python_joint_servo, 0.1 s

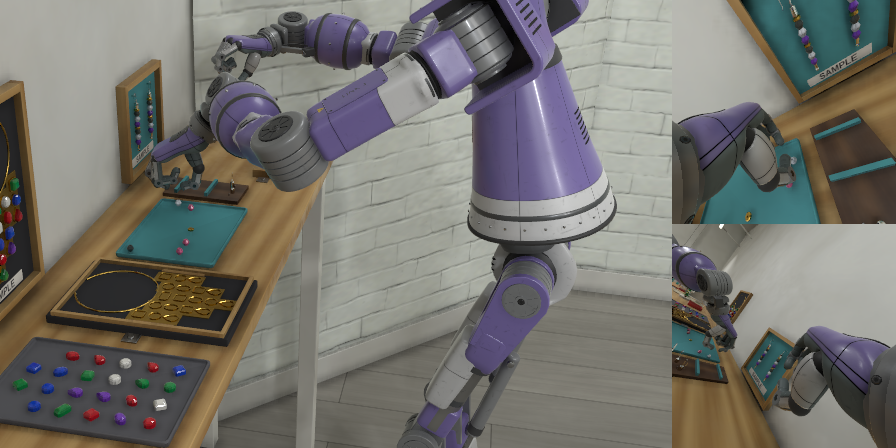R joints 62 27 -27 52 113 -67 -80, 614 -134 155, 26 62 -74, 30 68 67, 8, tips 17 31 106, 18 64 108, 6 43 74, -10 40 66. L joints 64 34 -65 91 23 -80 74, 557 166 33, 1 0 -100, -93 -38 -1, 8, tips 18 -31 106, 18 -64 108, 6 -44 74, -10 -41 65. Torso joints 519. Base. Camera -265 1495 729, 32 -84 -44, -93 -37 4
right.servo_j([1.087, 0.472, -0.463, 0.905, 1.973, -1.161, -1.388])
right.gripper.move(0.008)
right.move_thumb(0.017, 0.031, 0.106)
right.move_index(0.018, 0.064, 0.108)
right.move_middle(0.006, 0.043, 0.074)
right.move_ring(-0.010, 0.040, 0.066)
left.servo_j([1.124, 0.586, -1.136, 1.581, 0.403, -1.402, 1.299])
left.gripper.move(0.008)
left.move_thumb(0.018, -0.031, 0.106)
left.move_index(0.018, -0.064, 0.108)
left.move_middle(0.006, -0.044, 0.074)
left.move_ring(-0.010, -0.041, 0.065)
torso.move(0.519)
base.move(0.000, 0.000, 0.000)

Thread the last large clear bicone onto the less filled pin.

right.move_thumb(0.017, 0.030, 0.106)
right.move_middle(0.006, 0.043, 0.075)
right.move_ring(-0.010, 0.040, 0.067)
left.servo_j([1.086, 0.579, -1.149, 1.556, 0.351, -1.355, 1.323])
left.move_ring(-0.010, -0.040, 0.065)
